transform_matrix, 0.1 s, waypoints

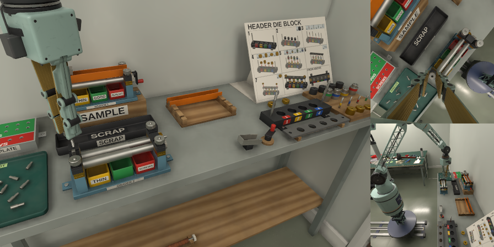R 765 255 149, 0 -1 -100, -87 -49 0, 23. Base. Camera 235 219 472, 75 -36 -56, -42 -91 3
matrix: 0.491 -0.871 -0.001 0.765 -0.871 -0.491 -0.007 0.255 0.005 0.004 -1.000 0.149; gripper: 0.023
base: 0.000 0.000 0.000

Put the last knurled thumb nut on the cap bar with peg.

matrix: 0.479 -0.878 0.004 0.765 -0.878 -0.479 0.001 0.255 0.001 -0.004 -1.000 0.137; gripper: 0.015
